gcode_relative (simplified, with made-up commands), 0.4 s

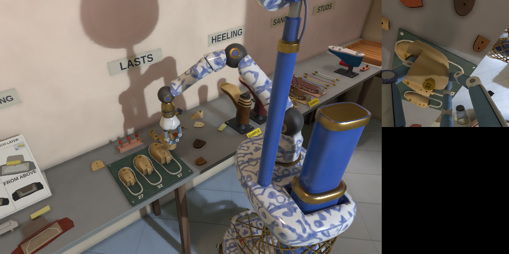R 318 432 134, -1 0 -100, -96 -26 1, 42, tips 0 -67 146, 6 9 146, -5 8 145. Base. Camera -639 576 922, 78 -20 -59, -28 -96 -5

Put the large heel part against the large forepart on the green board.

G91 G1 X-15.5 Y3.5 Z-0.2 A-0.1 B0.2 C0.5 S43.9
M100 (index) -0.2 1.5 1.0
M100 (middle) 1.0 1.2 1.0
